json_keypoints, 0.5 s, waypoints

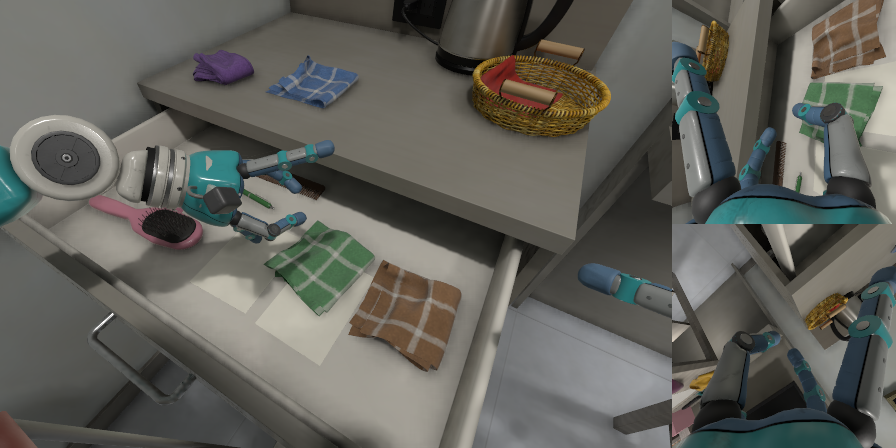R 345 -130 238, 77 18 -61, 59 15 79, 16, tips 0 -15 123, 96 0 109, 0 15 123, -96 0 108. L 356 231 133, 66 -56 -50, -72 -67 -20, 30, tips 0 22 123, 96 0 109, 0 -22 123, -96 0 108. Base. Head 31 49. Camera 143 41 411, 56 34 -75, 52 -85 0
{"right": {"points": [252.6, -152.2, 311.0, 334.2, -132.8, 223.2, 355.8, -127.5, 252.1], "thumb": [0.0, -14.9, 123.3], "index": [95.5, 0.0, 109.2], "middle": [0.0, 14.9, 123.3], "ring": [-96.5, 0.0, 108.3]}, "left": {"points": [277.0, 298.4, 192.9, 338.1, 214.6, 127.5, 374.1, 248.0, 137.6], "thumb": [0.0, 21.7, 122.8], "index": [95.6, 0.0, 109.2], "middle": [0.0, -21.8, 123.2], "ring": [-96.0, 0.0, 108.3]}, "base": [0.0, 0.0, 0.000], "head": [0.548, 0.849]}

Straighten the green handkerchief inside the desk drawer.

{"right": {"points": [252.8, -152.2, 310.9, 334.4, -132.7, 223.2, 355.9, -127.4, 252.0], "thumb": [0.0, -15.3, 123.1], "index": [96.7, 0.0, 108.6], "middle": [0.0, 14.9, 122.6], "ring": [-96.6, 0.0, 108.7]}, "left": {"points": [309.4, 237.1, 205.4, 337.3, 171.3, 105.8, 367.3, 211.3, 100.5], "index": [96.1, 0.0, 108.9], "middle": [0.0, -21.2, 123.2], "ring": [-96.1, 0.0, 108.2]}, "base": [0.1, 0.0, 0.000], "head": [0.546, 0.846]}
